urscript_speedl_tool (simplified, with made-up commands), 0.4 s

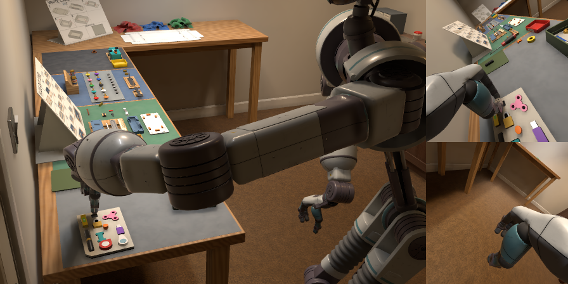R 427 1161 1557, 0 100 1, -42 -1 91, 60, tips 21 18 153, 30 98 155, 6 98 154. L -329 774 1113, -1 100 -1, 39 -1 -92, 2, tips 21 -41 153, 24 -72 155, 9 -56 79. Base. Camera 1676, 1 45 89, 100 -2 0

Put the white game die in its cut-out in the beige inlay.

right: speedl(in_tool([0.000, 0.000, 0.000, 0.00, 0.00, 0.00]), a=5)
right: rq_move(126)
right: set_thumb([0.000, 0.000, 0.000])
right: set_index([0.000, 0.000, 0.000])
right: set_middle([0.000, 0.000, 0.000])
left: speedl(in_tool([0.000, 0.002, 0.045, 0.00, 0.00, -0.10]), a=5)
left: rq_move(255)
left: set_thumb([0.003, -0.002, 0.000])
left: set_index([0.000, 0.000, 0.000])
left: set_middle([0.000, 0.000, 0.000])
set_base([0.000, 0.000, 0.000])
